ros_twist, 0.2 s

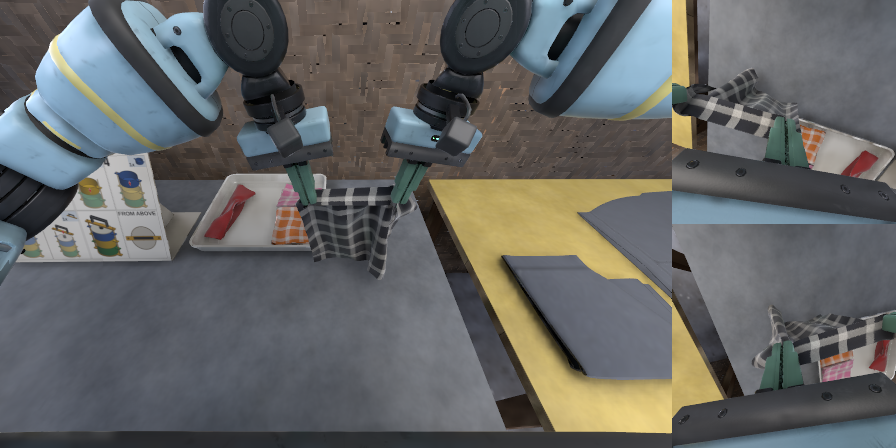R 488 -105 1075, -1 18 -98, -5 98 18, 2. L 484 45 1076, 1 -18 -98, -4 98 -18, 2. Base. Head 0 46. Camera 198 0 1304, 70 0 -72, 0 -100 0

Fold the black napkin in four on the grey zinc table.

right_twist: {linear: {x: -0.032, y: 0.035, z: 0.074}, angular: {x: 0.00, y: 0.00, z: -0.07}}
right_gripper: {position: 0.000}
left_twist: {linear: {x: -0.022, y: 0.041, z: 0.073}, angular: {x: 0.00, y: -0.01, z: -0.04}}
left_gripper: {position: 0.000}
cmd_vel: {linear: {x: 0.000, y: 0.000}, angular: {z: 0.00}}
head: {pan: 0.00, tilt: 0.00}
